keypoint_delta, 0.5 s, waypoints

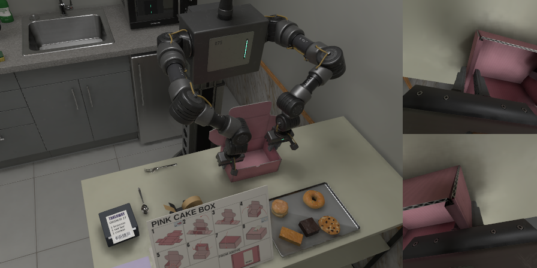R 166 1172 951, -9 96 27, -95 0 -31, 9. L 376 1112 1015, -6 98 18, -95 0 -31, 19. Base. Camera 1194, 3 71 70, 100 -5 0

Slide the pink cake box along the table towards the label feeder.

R500502498491500500508500506 L492472517533505464498505452 B500500500
